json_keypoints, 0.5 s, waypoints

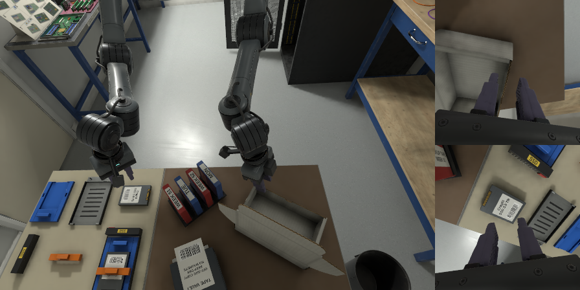R 644 -264 143, 4 -18 -98, 55 -82 17, 32. L 691 147 100, 15 21 -97, -81 59 0, 30. Base. Camera 959 38 710, -57 -2 -82, 9 99 -9
{"right": {"points": [639.7, -242.4, 261.0, 629.5, -243.0, 138.6, 658.5, -285.8, 147.7]}, "left": {"points": [672.7, 121.5, 216.2, 670.8, 161.5, 100.3, 711.3, 131.9, 100.3]}, "base": [0.0, 0.0, 0.000]}

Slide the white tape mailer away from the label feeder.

{"right": {"points": [639.6, -242.3, 260.7, 629.5, -243.0, 138.3, 658.4, -285.7, 147.3]}, "left": {"points": [676.5, 129.7, 180.0, 675.4, 169.9, 64.2, 715.8, 140.0, 64.3]}, "base": [-0.2, -0.2, 0.000]}
